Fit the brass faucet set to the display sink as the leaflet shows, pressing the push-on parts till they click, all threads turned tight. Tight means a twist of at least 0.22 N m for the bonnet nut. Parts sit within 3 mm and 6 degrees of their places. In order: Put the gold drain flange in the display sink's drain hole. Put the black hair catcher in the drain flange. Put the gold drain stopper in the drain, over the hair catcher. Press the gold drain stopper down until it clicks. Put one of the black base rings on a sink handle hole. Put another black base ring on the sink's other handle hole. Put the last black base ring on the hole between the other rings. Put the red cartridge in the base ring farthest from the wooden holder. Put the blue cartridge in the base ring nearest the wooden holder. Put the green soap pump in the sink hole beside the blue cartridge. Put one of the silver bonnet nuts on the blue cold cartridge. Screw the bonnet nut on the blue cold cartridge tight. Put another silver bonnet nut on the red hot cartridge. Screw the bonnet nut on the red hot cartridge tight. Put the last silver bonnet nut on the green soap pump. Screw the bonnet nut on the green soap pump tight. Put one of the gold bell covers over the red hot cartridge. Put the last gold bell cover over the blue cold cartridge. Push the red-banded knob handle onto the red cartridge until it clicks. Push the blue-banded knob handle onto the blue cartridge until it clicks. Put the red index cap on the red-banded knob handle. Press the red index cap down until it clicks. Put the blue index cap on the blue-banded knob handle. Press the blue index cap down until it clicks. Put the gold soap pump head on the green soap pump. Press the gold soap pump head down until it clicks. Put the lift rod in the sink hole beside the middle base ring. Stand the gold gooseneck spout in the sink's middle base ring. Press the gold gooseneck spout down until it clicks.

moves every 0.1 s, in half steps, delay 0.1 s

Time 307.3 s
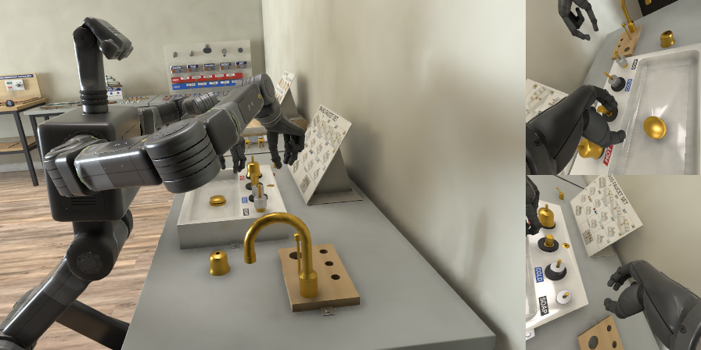C519 R508572480500600501568499573025t515527624i524567626m506567625r490541566l479539559e463538390 L466592536500600499426501567049t515485624i524421626m506421625r490460566l479461559e416555623

R529490391500516500500 L495510387500504500500
R530488392500516500500 L495510387e615502414
R529490395498516501500 L496508388499504498500e605498404
R530488392497516499500 L494508389e596500395
R529488395499516498500 L494508389500504500500e584504391
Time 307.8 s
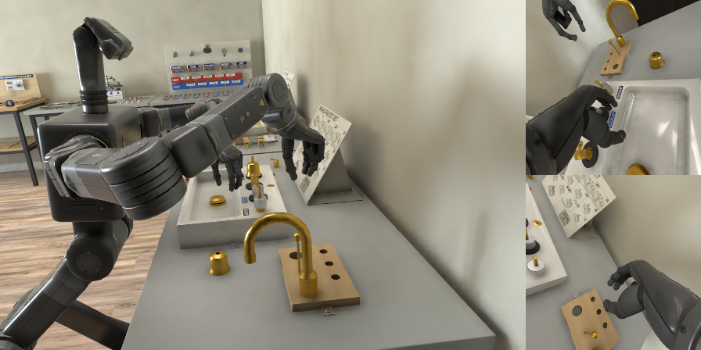C519 R517570452500600501578499562027t515526625i524568626m506568625r490541566l479539560e452541376 L466595506500600500428500569049t515485624i524421626m506421625r490460566l479461559e447556602

R529494398500516500500e464504472 L494508389e571504388
R530500400500514500500 L493510387499504498500e559504383
R524504414500512500500 L493510390499504498500e546504384
R516510437498510501500 L493512392e535506385
R510512460497508499500 L494514394497504499500e526508388
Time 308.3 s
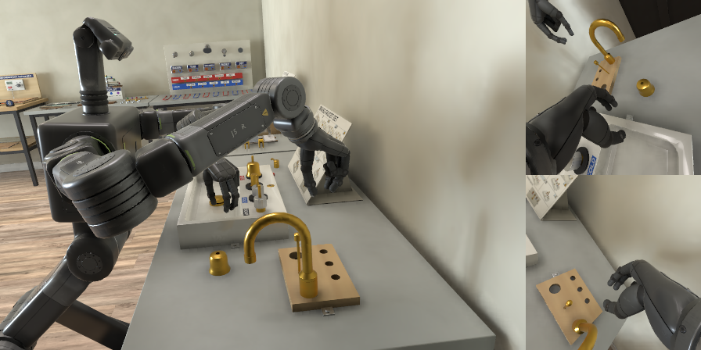C519 R525569425501600502586499552027t515526625i524568626m506568625r490541566l479539560e443543368 L464598476500600500430500572049t515485624i524421626m506421625r490460566l479461559e465557572

R505512479 L495518395
R502510492500502500500 L495522412499504498500
R499504498500502500500 L495522437
R498502501 L497520461
L497516479
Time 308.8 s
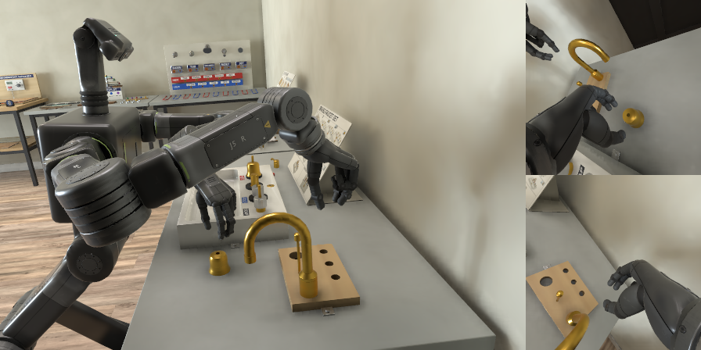C519 R527573418500600501588499548027t515526625i524568626m506568625r490541566l479539560e442545367 L464603452501600500432500574049t515485624i524421626m506421625r490460566l479461559e469559547

L498512492498500501500
L498508496
L498504501
L498500501
hold
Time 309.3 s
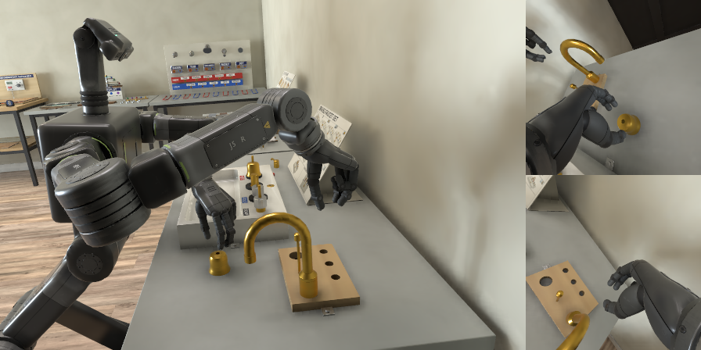C519 R527573418500600501588499548027t515526625i524568626m506568625r490541566l479539560e442545367 L463606448500600500432500574049t515485624i524421626m506421625r490460566l479461559e468562543

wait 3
R497498504 L497498504
R497498506 L496498505
L495496503
hold
hold
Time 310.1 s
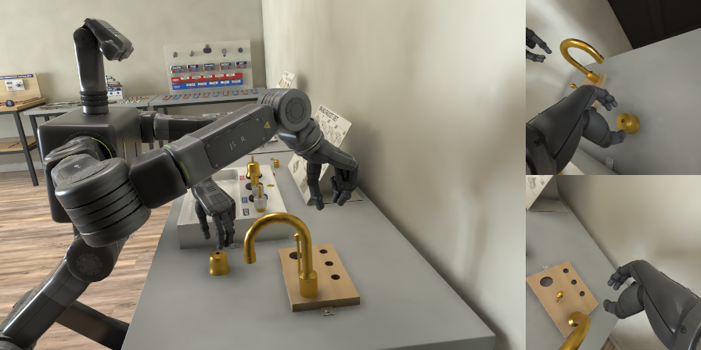C519 R526573419500600501588499548027t515526625i524568626m506568625r490541566l479539560e442545367 L463606448500600500432500574049t515485624i524421626m506421625r490460566l479461559e468562544

hold
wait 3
L501514502
L504530500
L504542498
L500544500
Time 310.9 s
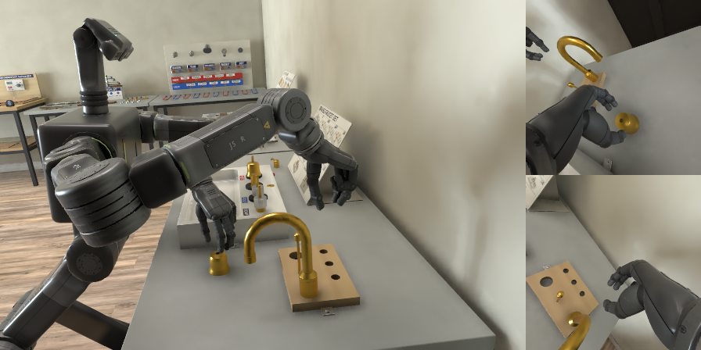C519 R526573419500600501588499548027t515526625i524568626m506568625r490541566l479539560e442545367 L464609448500600500432500574049t515485624i524421626m506421625r490460566l479461559e468564544

L498540501e494536501
L498534501e491544500
L498524501e493536499
L499516503
L499506503
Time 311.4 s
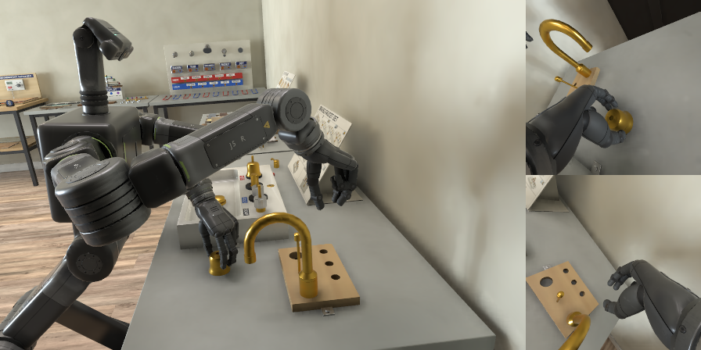C519 R526573419500600501588499548027t515526625i524568626m506568625r490541566l479539560e442545367 L464620448500600500432500574049t515485624i524421626m506421625r490460566l479461559e467573544

hold
hold
Lt500494500i500505500m500505500
hold
Lt500494500i500505500m500505500
Lt500501500i500506500m500505500
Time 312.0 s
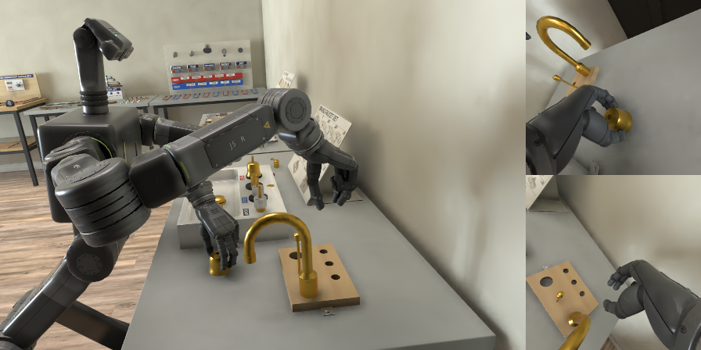C519 R526573419500600501588499548027t515526625i524568626m506568625r490541566l479539560e442545367 L464621448500600500432500574043t515482625i524424626m506424625r490460566l479461559e466574544

L498498501t500500499i500501500m501500500
Lt500493499i500503499m500502499
Lt501484497i499504498m500504498r500500497l500500498
Lt502480496i499507498m499508497l501500497
Lt502483497i499508499m500508498r500500497
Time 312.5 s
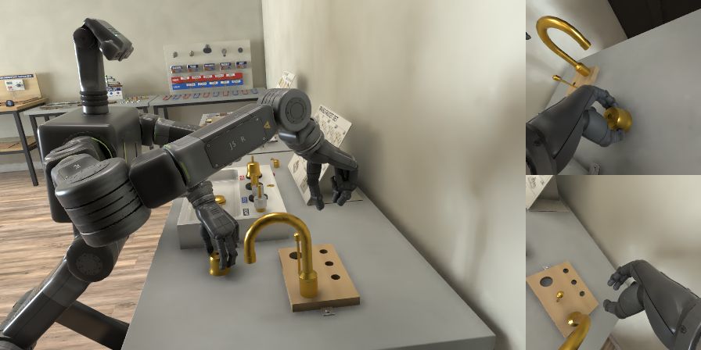C519 R527573419500600501588499548027t515526625i524568626m506568625r490541566l479539560e442545367 L464621448500600500432500574039t515480624i524426625m506426625r490460565l479461559e466574544

Li499509499r500500497l501499497
L497486504t501484497r500500497
L500466509l500500498
L506442524r500500497l500500498
L516422546
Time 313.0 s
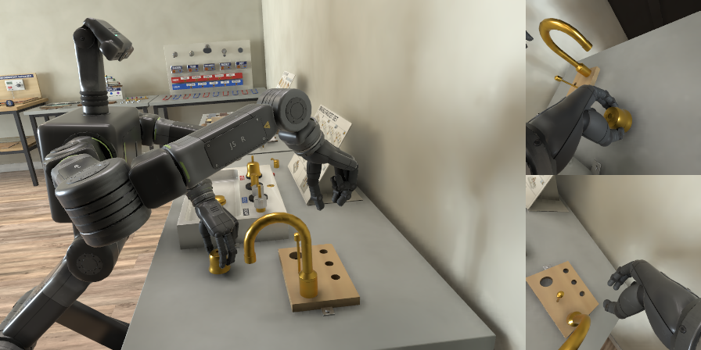C519 R527573419500600501588499548027t515526625i524568626m506568625r490541566l479539560e442545367 L464618448500600499432500574038t515479624i524427625m506427625r490460560l479460555e467573545

R497496504 L524414564r500499497l500499498
L528414576e501448572
L528418580e495448578
L528422580r499499499l500499499
L528424580
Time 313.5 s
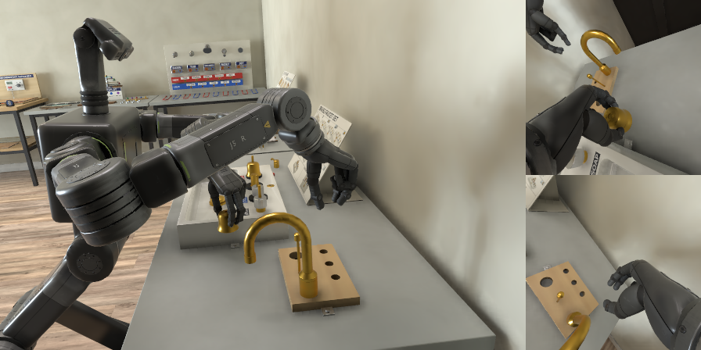C519 R527573419500600501588499548027t515526625i524568626m506568625r490541566l479539560e442545367 L470598464500600499432501574038t515479624i524427625m506427625r490459557l479460552e467561561

L529424582
L530422584r500498499l500499499
L530424584
L531426586
L530428588
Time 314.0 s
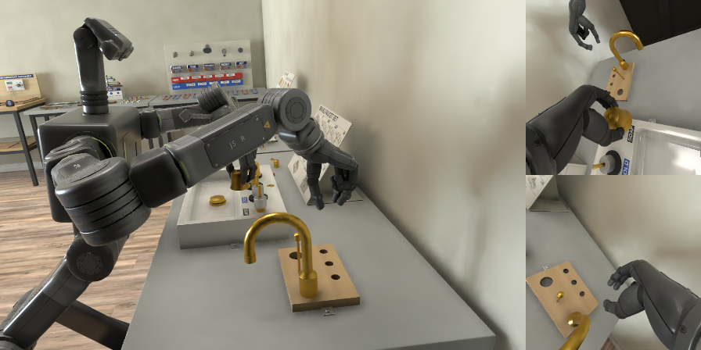C519 R527573419500600501588499548027t515526625i524568626m506568625r490541566l479539560e441545367 L479578486500600499432501574038t515479624i524427625m506427625r490457556l478458551e461552581

L531452590
L533484594e457506567
L530528579e459526559
L518568554e467544543
L508582527e478548526
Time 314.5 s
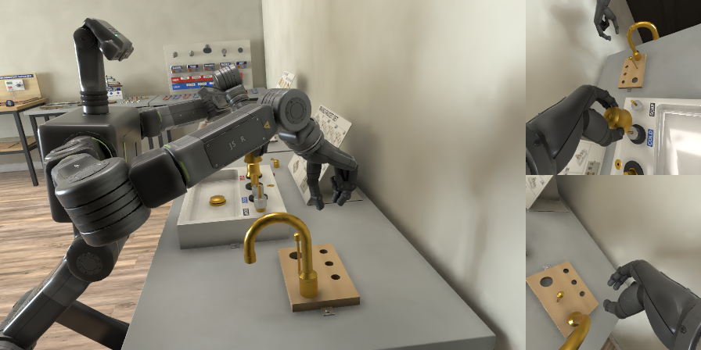C519 R526573419500600501588499548027t515526625i524568626m506568625r490541566l479539560e442545367 L487571508500600499432501574038t515479624i524427625m506427625r490457556l478458551e451552597

L501568511
L497546504
L496528500
L498516501
L498510501
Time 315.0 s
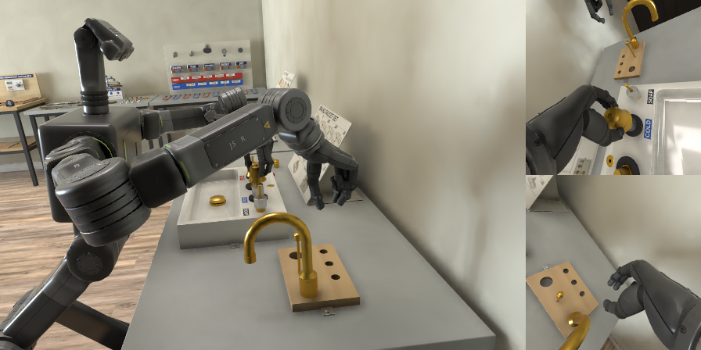C519 R527573419500600501588499548027t515526625i524568626m506568625r490541566l479539560e441545367 L489587512500600500432501574038t515479624i524427625m506427625r490457556l478458551e447561602

hold
hold
hold
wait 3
L496500502
L496504502
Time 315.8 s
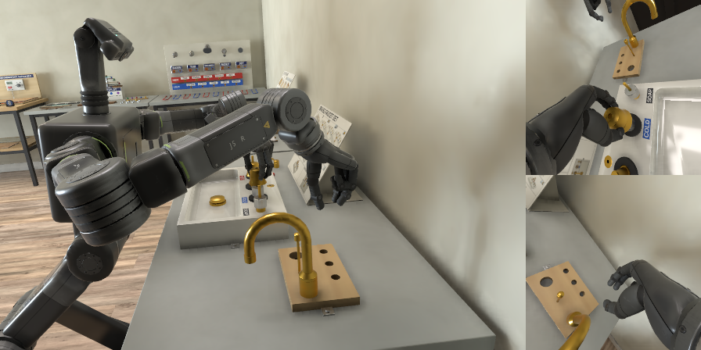C519 R527573419500600501588499548027t515526625i524568626m506568625r490541566l479539560e441545367 L489589512500600500432501574038t515479624i524427625m506427625r490457556l478458551e447562602

L497506504
L497508504
L497506504
L496504502
L498502501
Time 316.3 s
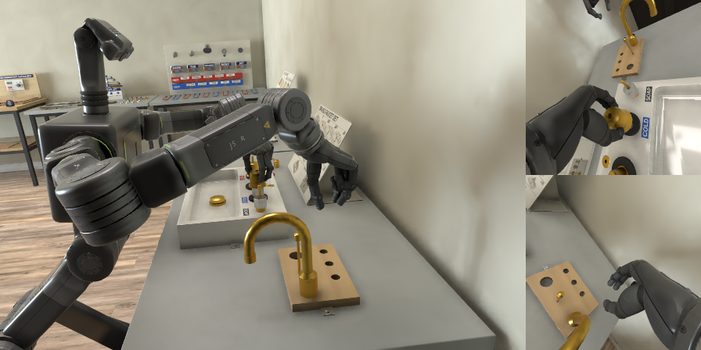C519 R527573419500600501588499548027t515526625i524568626m506568625r490541566l479539560e441545367 L488591512500600500432500574038t515479624i524427625m506427625r490457556l478458551e447563602

L498504501
L499504503
L497506504
L496508502
L498508501
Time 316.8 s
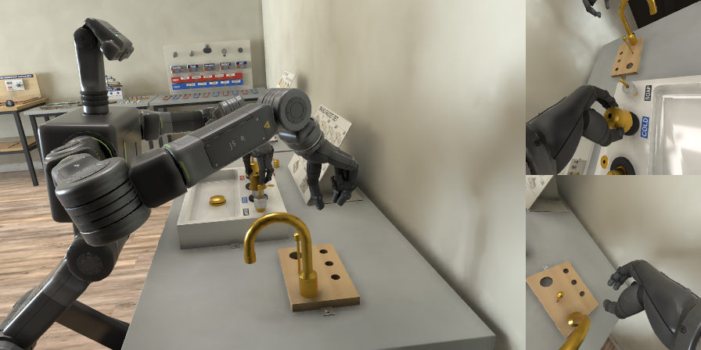C519 R527573419500600501588499548027t515526625i524568626m506568625r490541566l479539560e441545367 L488593512500600500432501574038t515479624i524427625m506427625r490457556l478458551e446564602

L498508501
L498508501
L496508502
L499508503
L499508503
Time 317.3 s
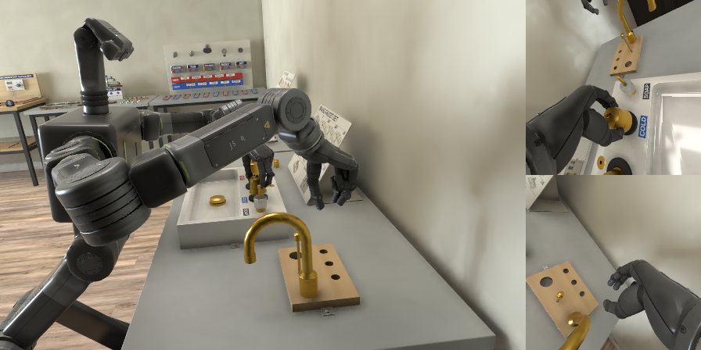C519 R527573419500600501588499548027t515526625i524568626m506568625r490541566l479539560e441545367 L488596512500600500432500574038t515479624i524427625m506427625r490457556l478458551e446565602

L498508501
L496506502
L498506501
L498508501
L498508501
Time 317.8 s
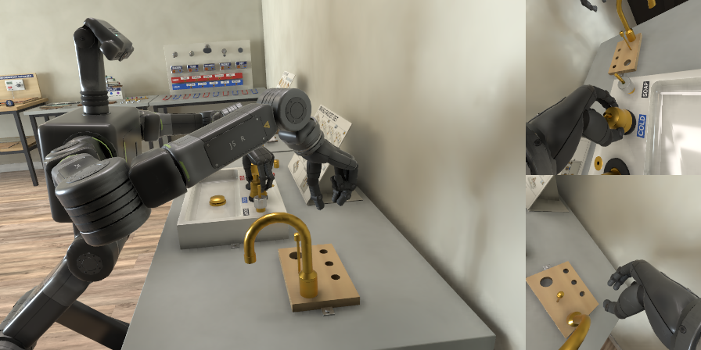C519 R527573419500600501588499548027t515526625i524568626m506568625r490541566l479539560e441545367 L489598512500600500432501574038t515479624i524427625m506427625r490457556l478458551e446567603

L496506502
hold
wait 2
L498498501t500492499i500505499m500504499
Lt500499500i500501500m500501500
Lt500501500i500499500m500499500
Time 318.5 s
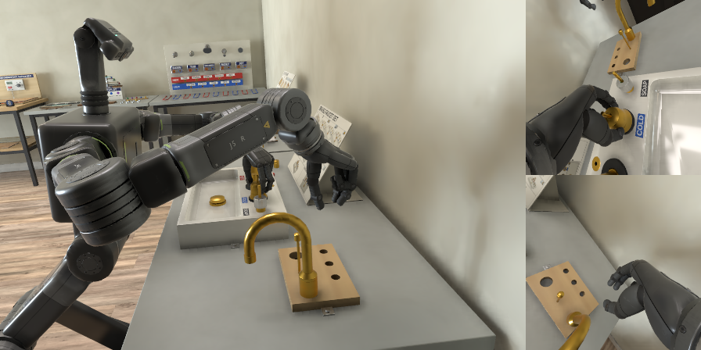C519 R527573419500600501588499548027t515526625i524568626m506568625r490541566l479539560e441545367 L488600512500600500432501574038t515480624i524427625m506427625r490457556l478458551e445568603

Lt500501500i500498500m500498500
Lt500501500i500497500m500497500
Lt500502500i500497500m500497500
Lt500504500i500497500m500497500
Lr500501502l500501501
Lr500502504l500502504
Lr500503505l501502506
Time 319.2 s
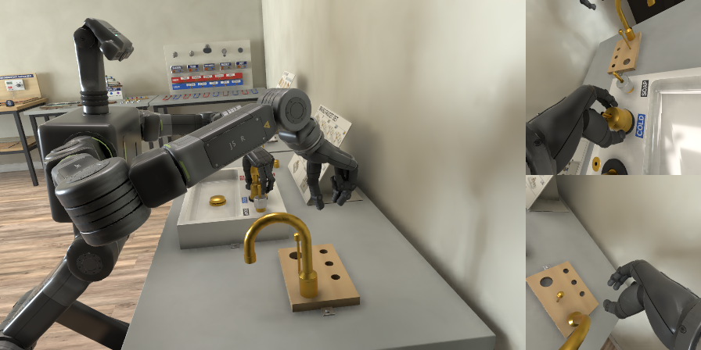C519 R527573419500600501588499548027t515526625i524568626m506568625r490541566l479539560e442545367 L488600512500600500432501574048t515485624i524422625m506422625r490458557l478458551e445568603

L498486501r500501506l501501503
L498466501l500500502
L499444503r500499503l500500502
L499432503r500500502
L493426508499502498500r500500502e504458500
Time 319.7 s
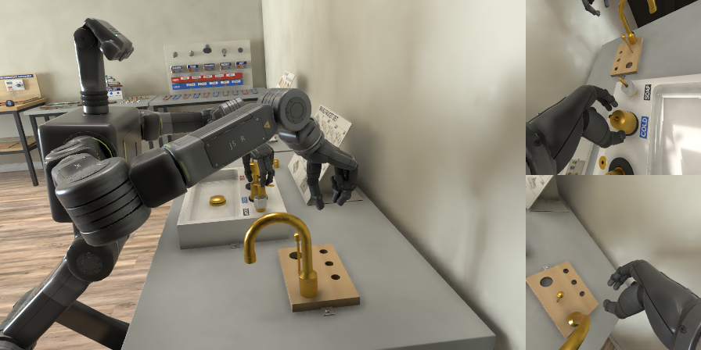C519 R527573419500600501588499548027t515526625i524568626m506568625r490541566l479539560e442545367 L489592512500600500432501574049t515486624i524422625m506421625r490459564l478460557e446565602

L486424517l500500501e494454510
L471436539500502500500r500501501l500500501e476466527
L451458565500502500500
L436486587500504500500t500499500i500501500m500501500
L431502595
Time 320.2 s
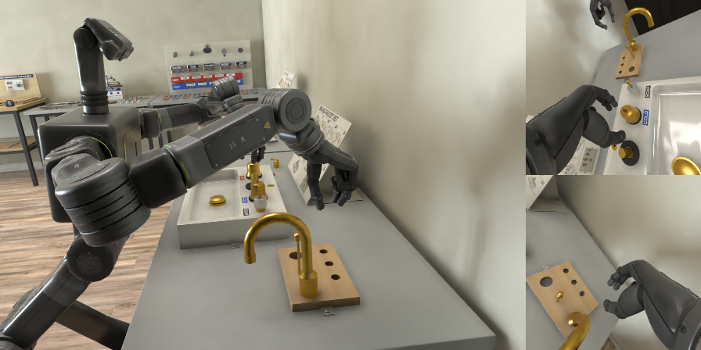C519 R527573419500600501588499548027t515526625i524568626m506568625r490541566l479539560e441545367 L482577522501600499434501575049t515486624i524422625m506421625r490460566l478460558e441556608

L431516595501504502500l501501501
L433524594
L435526590501504502500
L433526591
L432526589500504500500
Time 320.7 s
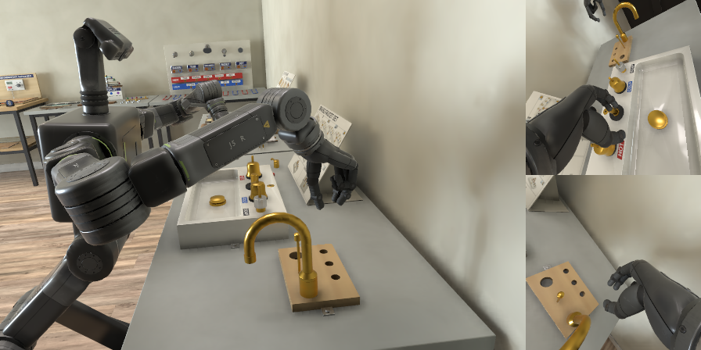C519 R527573419500600501588499548027t515526625i524568626m506568625r490541566l479539560e442545367 L464583546501600500436501577047t515485625i524422625m506422625r490460566l479461559e410558625

L432526589
L435524590498504501500
L434526593e351456477
L436526592501502502500e368466467
L433526591503504501500
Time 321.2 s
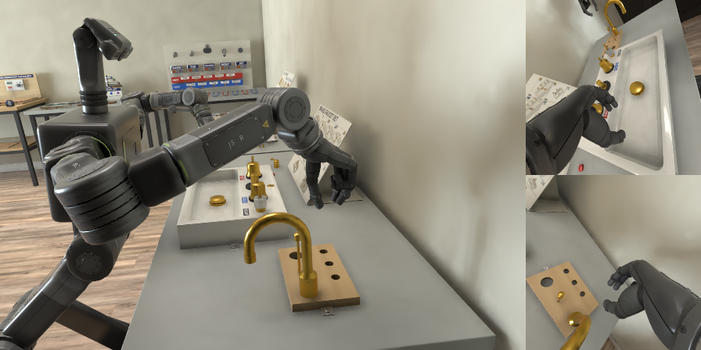C519 R526573419501600501588499548027t515526625i524568626m506568625r490541566l479539560e442545367 L447590570501600499438502579047t515485625i524422625m506422625r490460566l479461559e369548627

L435526590
L436526592500504500500
L436528592500504500500
L436530592501504502500
L438532586501504502500
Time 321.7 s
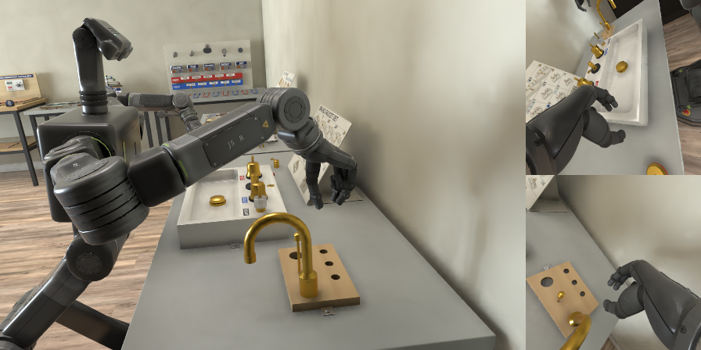C519 R526573419501600501588499548027t515526625i524568626m506568625r490541566l479539560e442545367 L430597593501600499440502580047t515485625i524422625m506422625r490460566l479461559e343543615

L439534585501504502500
L450534571e478514485
L464532551503504501500e486512492
L479528532
L489520517
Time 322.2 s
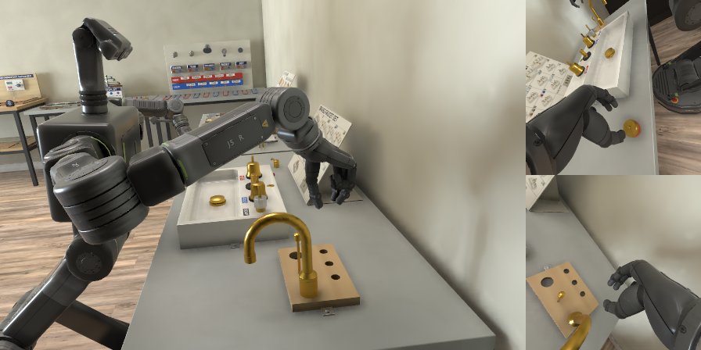C519 R526572419501600501588499548027t515526625i524568626m506568625r490541566l479539560e442545367 L417606612501600499443501582047t515485625i524422625m506422625r490460566l479461559e335545610

L496514509
L499508503500500500500
L502506499
L502502499
hold
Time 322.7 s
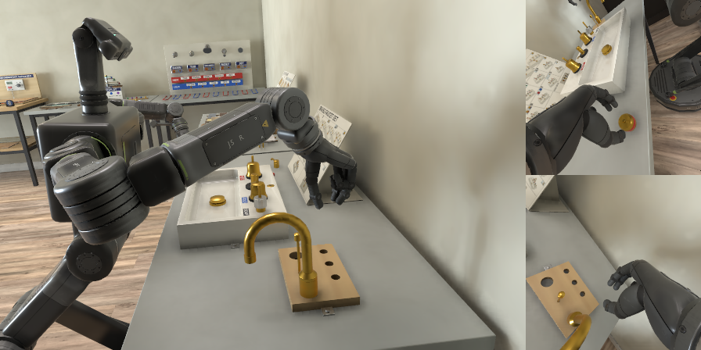C519 R526573419501600500588499548027t515526625i524568626m506568625r490541566l479539560e442545367 L416609613501600499443501582047t515485625i524422625m506422625r490460566l479461559e335545610

hold
hold
hold
L505498497
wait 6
L501514497
L501530497
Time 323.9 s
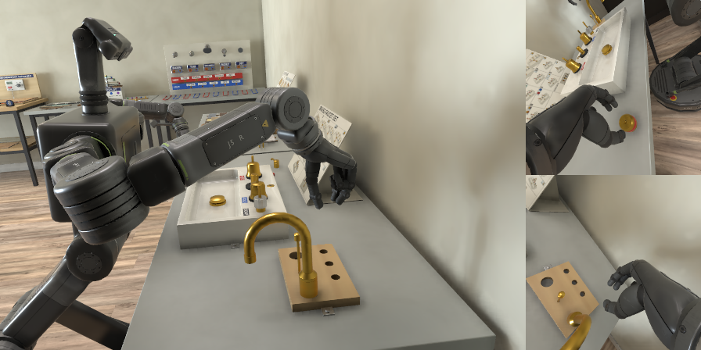C519 R526573419501600500588499548027t515526625i524568626m506568625r490541566l479539560e442545367 L416609613501600499443501582047t515485625i524422625m506422625r490460566l479461559e335545610

L501542497
L502544499
L502540499
L502532499
L502522499
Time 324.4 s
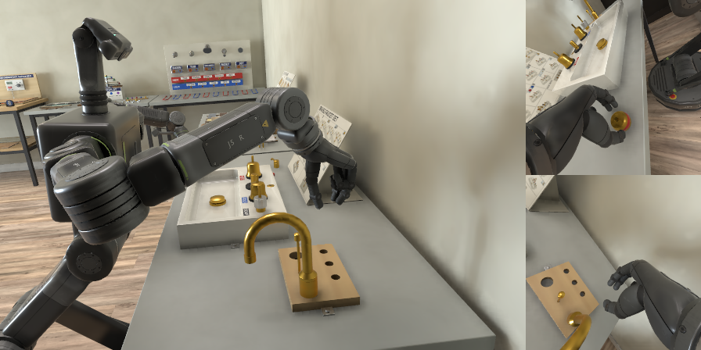C519 R526573419501600500588499548027t515526625i524568626m506568625r490541566l479539560e442545367 L416619613501600499443501582047t515485625i524422625m506422625r490460566l479461559e337547612

L500514500
L500506500
hold
hold
Lt500497500i500503500m500503500
Lt500495500i500505500m500505500
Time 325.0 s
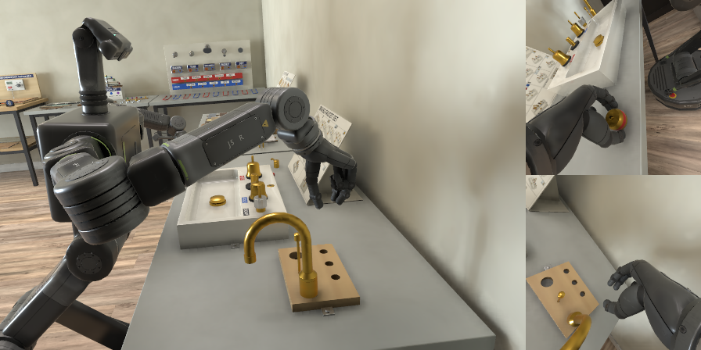C519 R526573419501600500588499548027t515526625i524568626m506568625r490541566l479539560e442545367 L416623613501600499443501582047t515485625i524422625m506422625r490460566l479461559e338547612

Lt500495500i500505500
Lt500495500i500505500m500505500
Lt500501500i500505500m500505500
Lt500501500i500505500m500505500
Lt500498500i500501500m500501500
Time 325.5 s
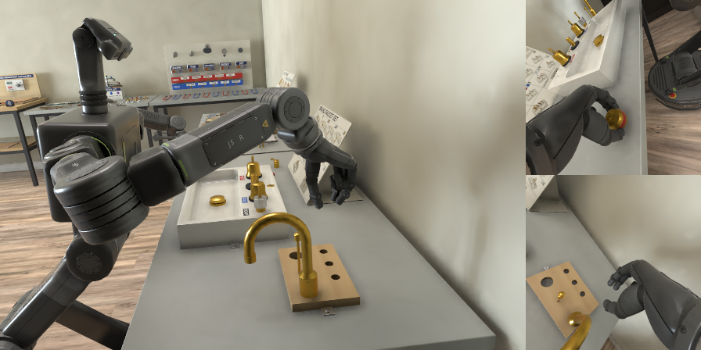C519 R526573419501600500588499548027t515526625i524568626m506568625r490541566l479539560e442545367 L416623613501600499443501582037t515481625i524430626m506429625r490460566l479461559e338547612

L502500499t501485498i499504499m500504499r500499499l500500499
Lt502472493i499509497m499508496r500500497l500500497
Lt503467489i498515495m499513494l501500497
Lt503469490m499514495r500500497
Lt503469490i498517495m500516495r500500497l501499498
L502494499l501500498
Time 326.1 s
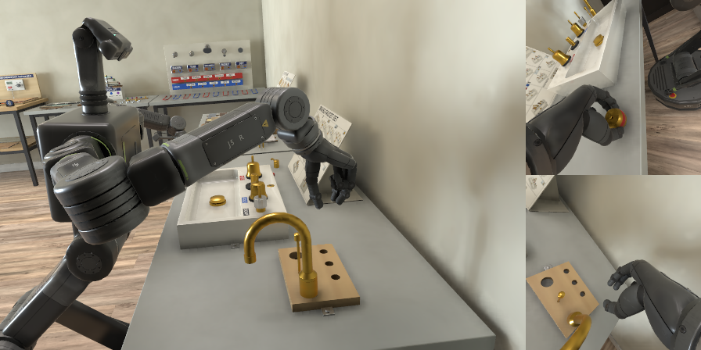C519 R526573419501600500588499548027t515526625i524568626m506568625r490541566l479539560e442545367 L417623613501600499443501582032t515477624i524431625m506429625r490460563l479461557e338547612

L502476499r500500497l500500498
L504454495r500500497l500500498
L516430487
L529414478m499516494r500499498l500499498
L547412465
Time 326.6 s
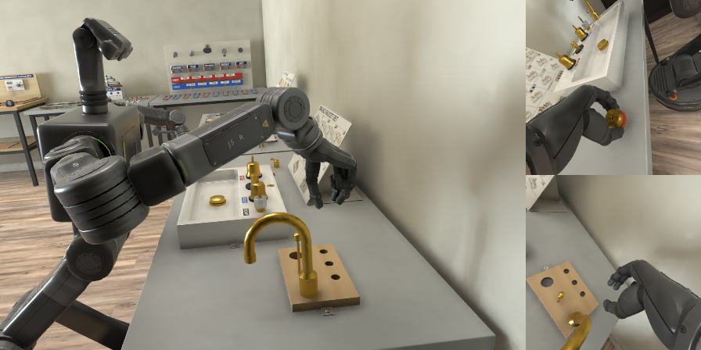C519 R526572420501600500588499548027t515526625i524568626m506568625r490541566l479539560e442545367 L418615612501600499443501582032t515478624i525431625m506430625r491460559l479460553e337546611

L562422455
L573434446r499499499l500499499
L582444442
L583456439
L585462438r500499499l500499499
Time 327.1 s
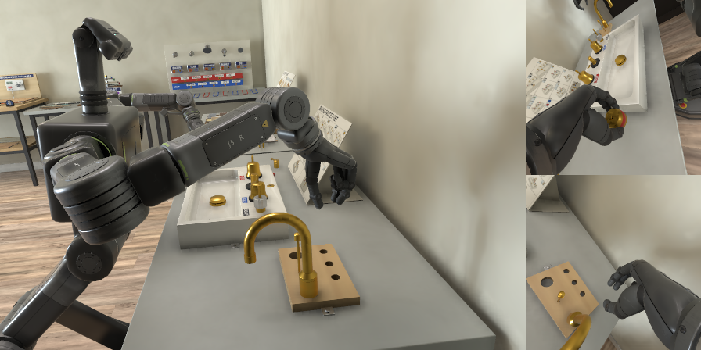C519 R526573419501600500588499548027t515526625i524568626m506568625r490541566l479539560e442545367 L434596600501600500443501582032t515478624i525431625m506430625r490459557l478459552e346544617

L584464436
L584466436
L585464435
L586466437
L585466438
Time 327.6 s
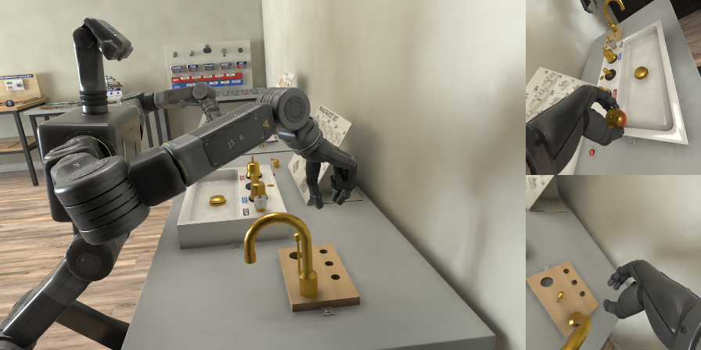C519 R526573419501600500588499548027t515526625i524568626m506568625r490541566l479539560e442545367 L456587583500600499443501582032t515478624i525431625m506430625r490458556l478458551e372549627

L585468435
L582472437e623520492
L576480443
L557488455
L539498467
